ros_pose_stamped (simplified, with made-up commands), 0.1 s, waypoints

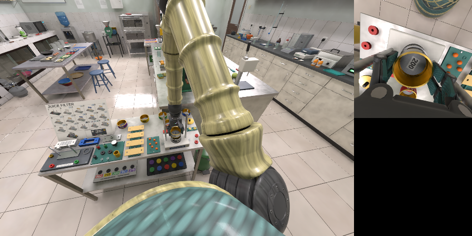R 541 -410 125, -1 0 -100, 50 87 -1, 79. Base. Head -41 44. Camera 113 -54 802, 55 -47 -69, -65 -76 0
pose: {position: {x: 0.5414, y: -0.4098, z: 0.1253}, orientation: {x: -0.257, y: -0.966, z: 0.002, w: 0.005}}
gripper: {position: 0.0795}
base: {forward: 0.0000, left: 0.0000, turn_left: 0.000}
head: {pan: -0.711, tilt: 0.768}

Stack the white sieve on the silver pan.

pose: {position: {x: 0.5384, y: -0.4072, z: 0.1133}, orientation: {x: -0.257, y: -0.966, z: 0.002, w: 0.007}}
gripper: {position: 0.0698}
head: {pan: -0.707, tilt: 0.768}
